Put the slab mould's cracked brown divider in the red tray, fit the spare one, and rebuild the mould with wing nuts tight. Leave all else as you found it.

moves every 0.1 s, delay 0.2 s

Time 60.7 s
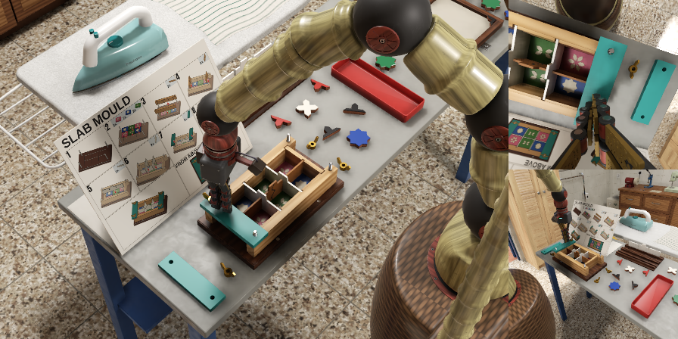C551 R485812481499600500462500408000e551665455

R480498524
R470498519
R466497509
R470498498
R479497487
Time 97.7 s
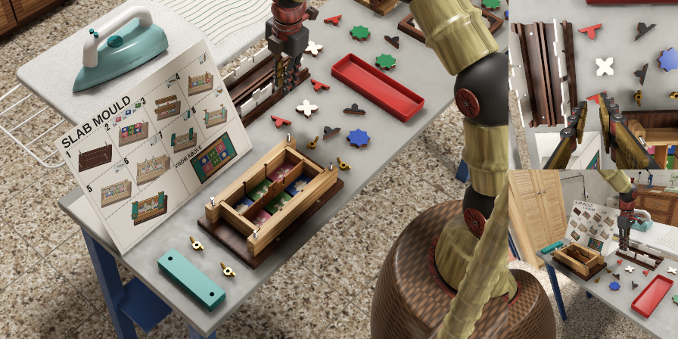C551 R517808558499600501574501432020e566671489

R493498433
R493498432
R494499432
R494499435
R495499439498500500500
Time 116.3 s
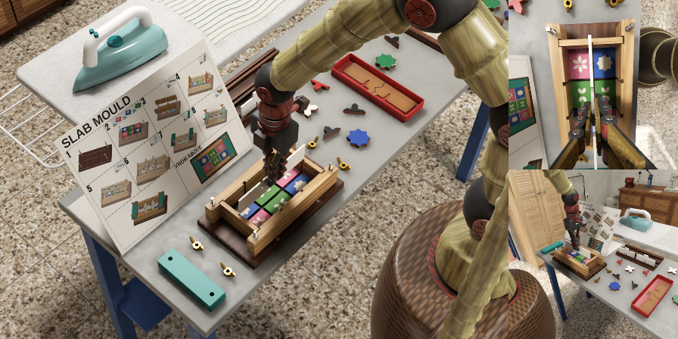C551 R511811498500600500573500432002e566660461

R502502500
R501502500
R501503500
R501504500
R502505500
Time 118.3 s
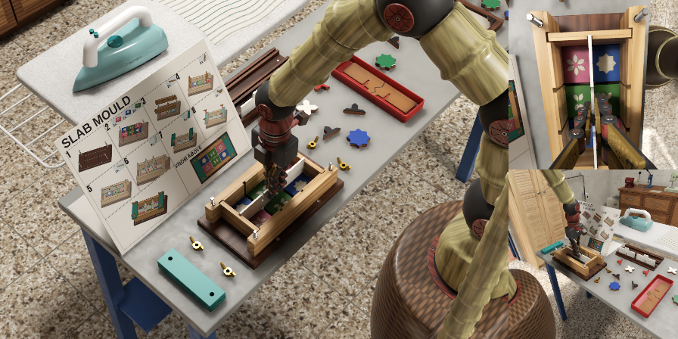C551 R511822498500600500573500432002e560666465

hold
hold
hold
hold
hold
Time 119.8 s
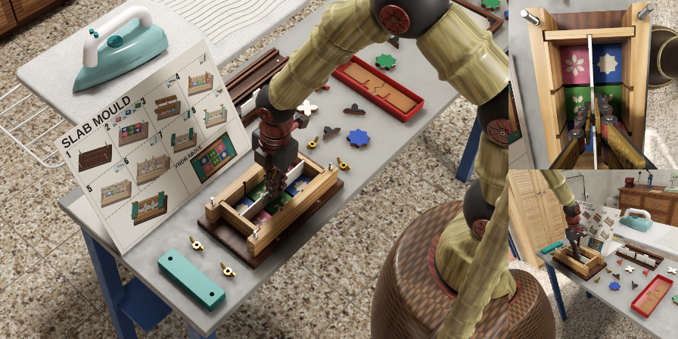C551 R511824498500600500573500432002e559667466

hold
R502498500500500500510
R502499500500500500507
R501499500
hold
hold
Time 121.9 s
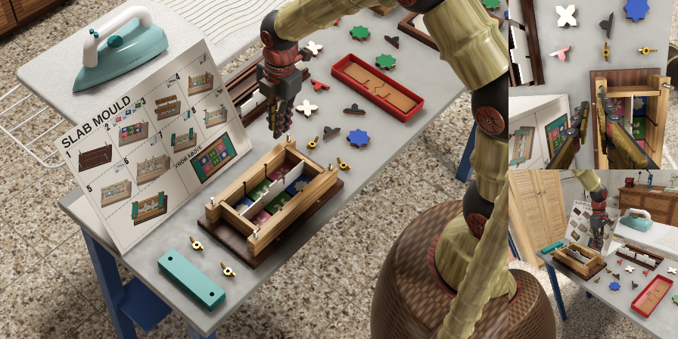C551 R514807534500600499573499432013e566665477

R480499565
R475501555
R474504542
R481510526502500501500
R489517513
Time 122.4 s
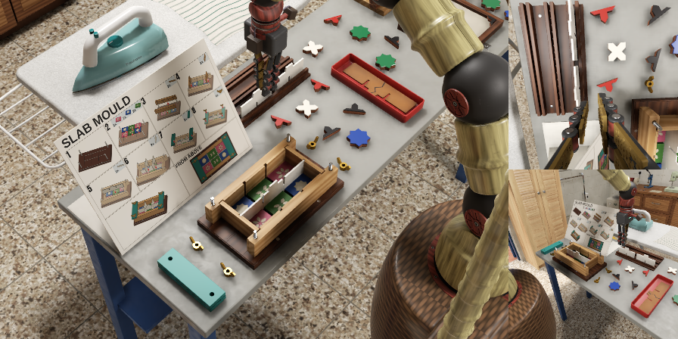C551 R504809569501600498574498433023e557682499

R497515504
R499507500
hold
hold
hold
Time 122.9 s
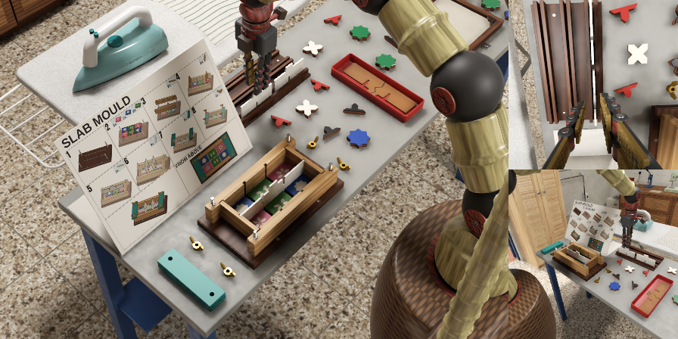C551 R501814573500600500574500433024e555687502

hold
hold
R501498498
hold
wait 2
R501505499
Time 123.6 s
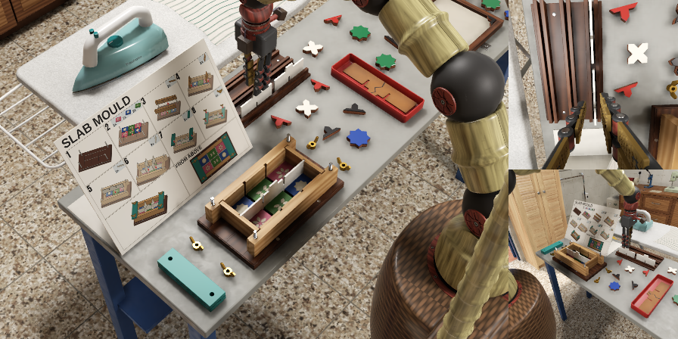C551 R501814572500600500574500433024e555687502

R502512500
R502515499
R502512500500500500476
R501507499
hold
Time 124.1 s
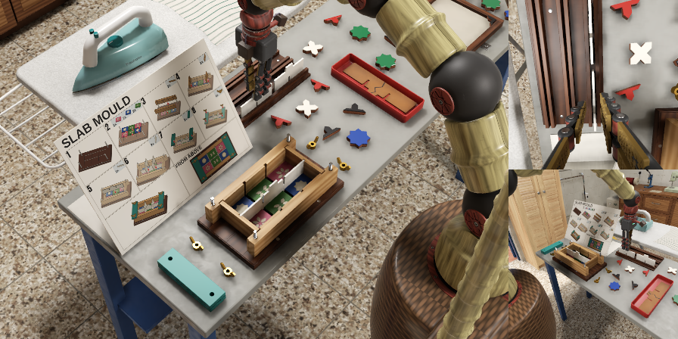C551 R501819572500600500574500433024e554689503

hold
hold
hold
hold
hold
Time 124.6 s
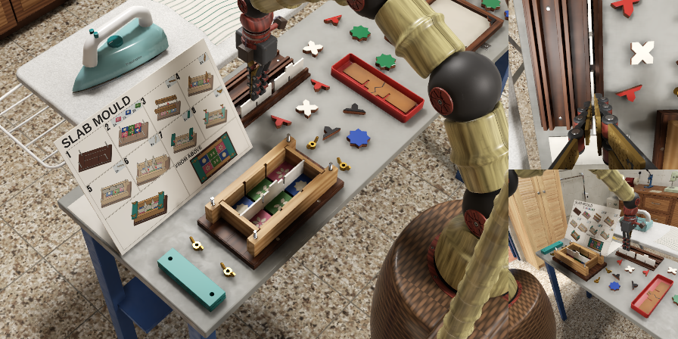C551 R501821572500600500574500433003e553690504

hold
hold
R501497499
R501490499
R501480499
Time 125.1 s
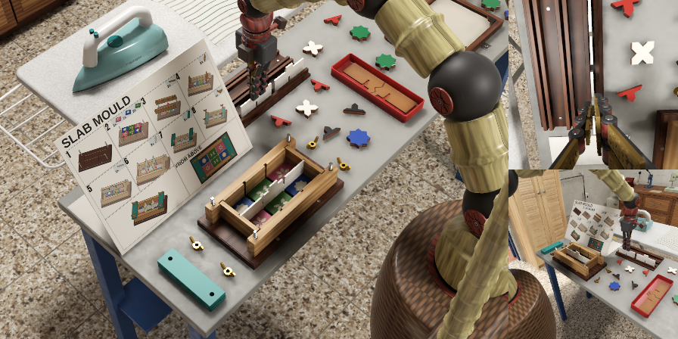C551 R501821572500600500574500433003e553690504

R501468500
R502461499
R505457496500501500500
R510459490500504500500
R521469481500513500500
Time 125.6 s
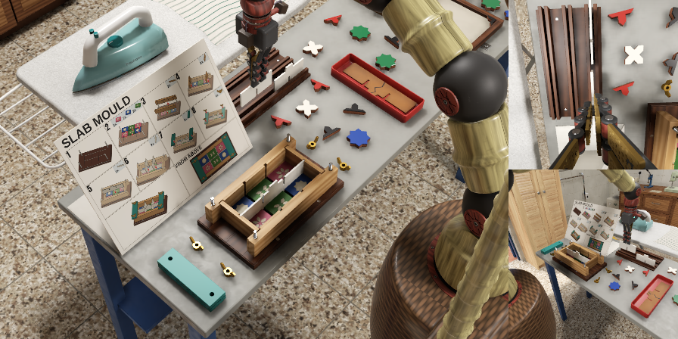C551 R502807572500600500574500432003e556684501

R531481471499523499500
R533490459499532499500
R526493450499537500500
R513496439499537500500
R501498434499535499500
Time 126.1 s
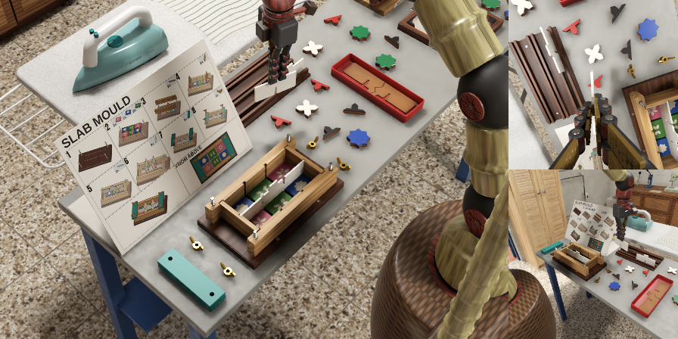C551 R514796558500600501544501410003e566669489

R491499431499533499500
R486499431498533500500
R484498432498533500500
R484498433498533500500
R485499435499532500500
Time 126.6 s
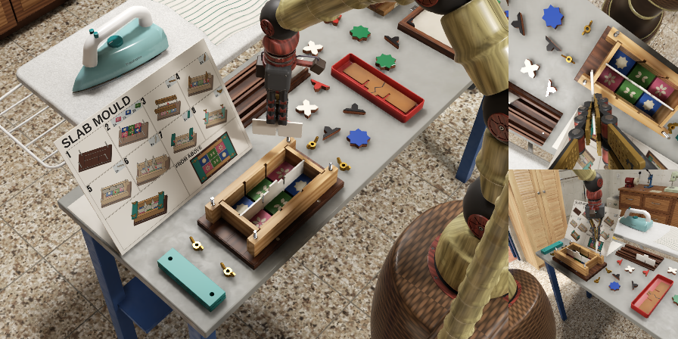C551 R512796524500600501482501402002e571659469

R486500439499531501500
R489505453498524501500
R493511468498517501500
R496517485
R499519494499503500500
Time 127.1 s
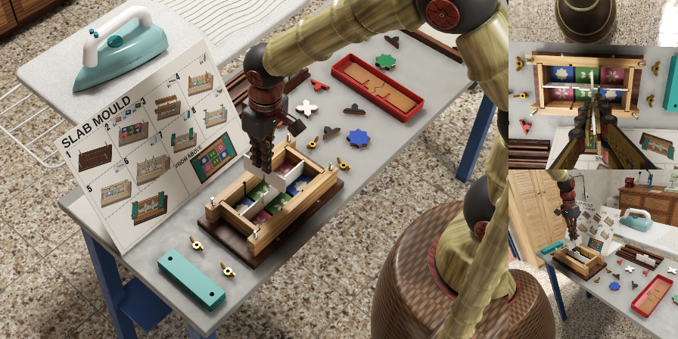C551 R505798493500600501434501425002e570656455

R501512499
hold
hold
hold
hold
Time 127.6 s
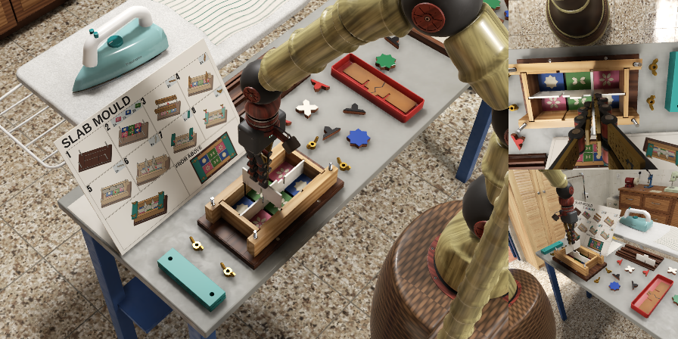C551 R505804492500600500432500427002e567658456

hold
hold
R501499501
hold
hold
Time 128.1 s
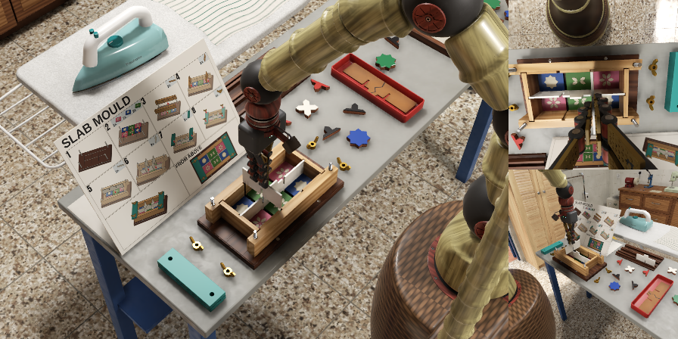C551 R505804492500600500432500426002e567658456

R502498500
hold
R502499500
R502500499
R503501499
R502502499
R502502500
R501502500
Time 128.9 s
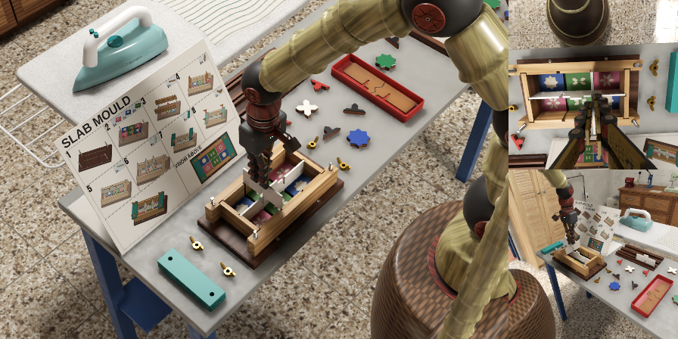C551 R505804491500600500432500426002e567658456

R501502500
R501503500
R502504500
R502505500
R502504499
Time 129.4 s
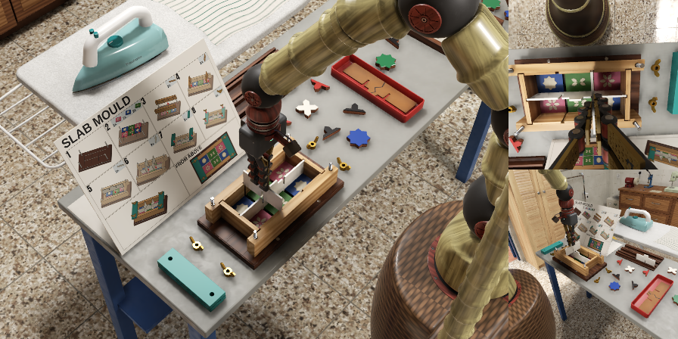C551 R505806491500600500432500426002e566659457

R501504499
R502505500
R502505500
R501504500
R501504499
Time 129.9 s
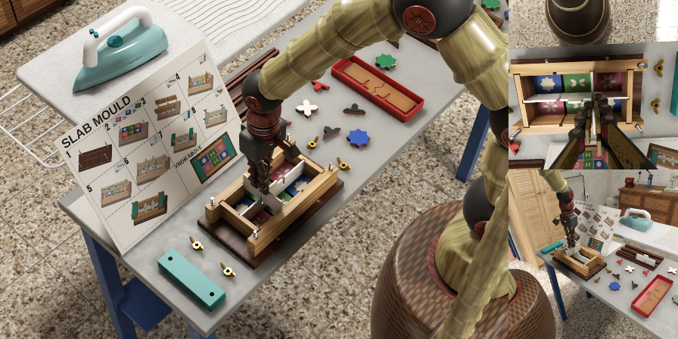C551 R505810491500600500432500426002e564660458

R502504499
R502504500
R502504500
R501505500
R501505500
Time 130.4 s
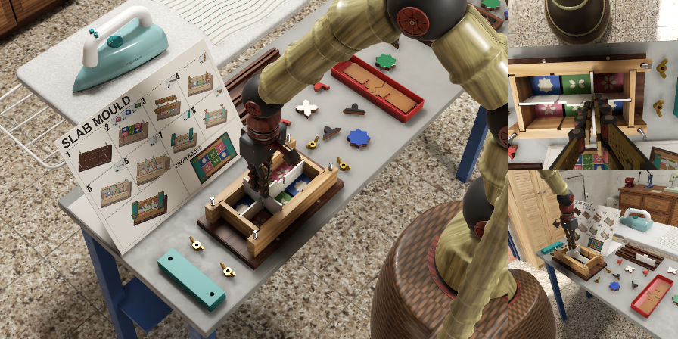C551 R505813491500600500432500426002e562662459

R501504500
R502504500
R502504500
R502504500
R501504500
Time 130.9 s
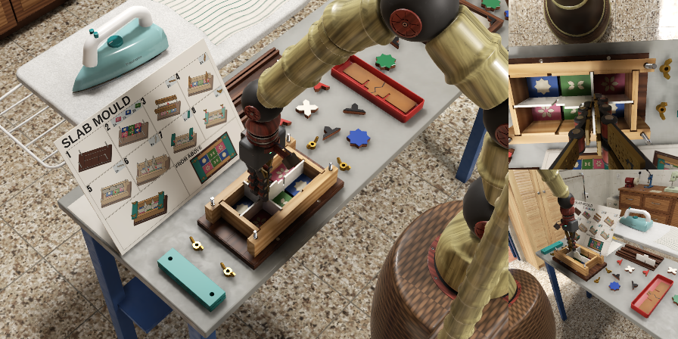C551 R505816491500600500432500426002e560663460

hold
R502498500
hold
hold
hold
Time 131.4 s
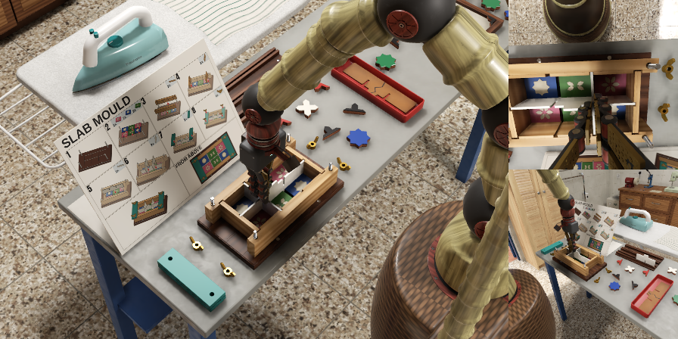C551 R505818491500600500432500426002e559664460

hold
hold
R501499500500500500510
R501499499500500500507
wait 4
R502498501
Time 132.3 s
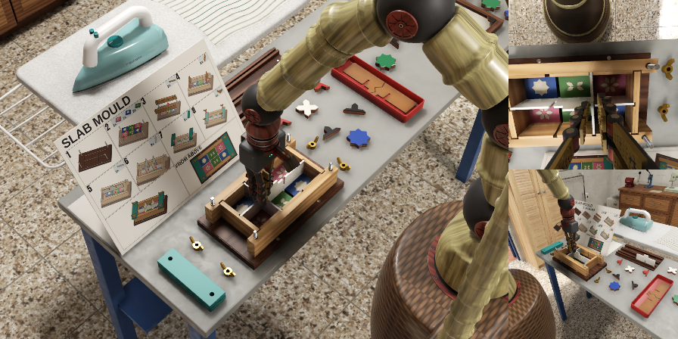C551 R505818491500600500432500426015e559664460

R502490500500499501500
R501479500500498501500
R502474503500495500500
R503477508500491500500
R505485524500486500500
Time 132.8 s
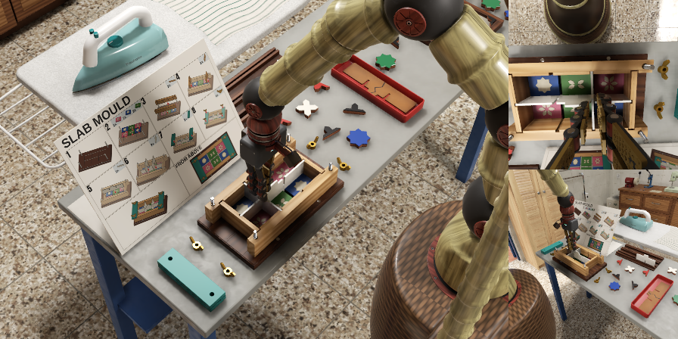C551 R505811491500600500435500424013e563661458

R508493541500481500500
R511498555500477500500
R513499562501475500500
R514498564501474500500
R514498564501473500500
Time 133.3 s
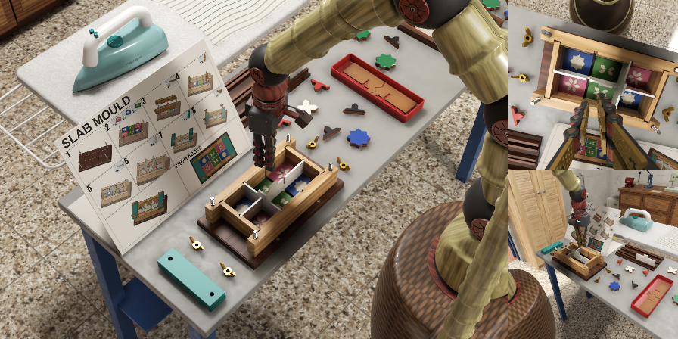C551 R508808510500600499461499408013e565661465

R513498565501473500500
R513499565501473500511
R513499565502473500500
R512499565502473500500
R511498565502473500500
